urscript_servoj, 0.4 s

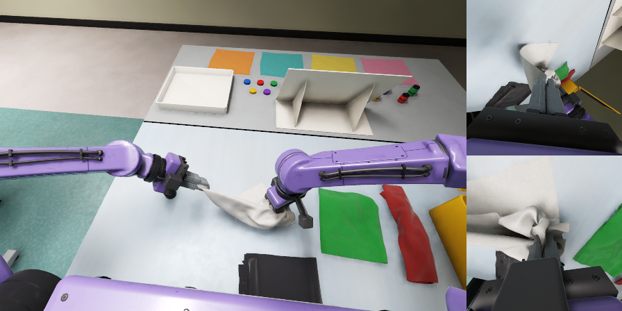R joints 107 38 59 127 -70 -78 75, 364 -105 103, 0 -1 -100, 53 -85 1, 8. L joints 136 66 23 133 -38 -26 -116, 386 123 164, 13 -73 -67, 59 -48 64, 6. Torso joints 719. Base. Head 6 54. Camera 122 7 685, 58 6 -81, 10 -100 0
servoj([1.8596, 0.6654, 1.0289, 2.2092, -1.2178, -1.3637, 1.3132]) # right
rq_move(233) # right
servoj([2.3706, 1.1524, 0.3929, 2.3247, -0.6679, -0.4491, -2.0165]) # left
rq_move(238) # left
set_torso([0.719])
set_base([0.000, 0.000, 0.0000])
set_head([0.0997, 0.9502])

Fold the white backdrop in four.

servoj([1.8536, 0.6644, 1.0223, 2.2124, -1.2312, -1.3569, 1.3203]) # right
rq_move(242) # right
servoj([2.3763, 1.1543, 0.3889, 2.3280, -0.6703, -0.4505, -2.0145]) # left
rq_move(255) # left
set_base([0.000, 0.000, 0.0006])
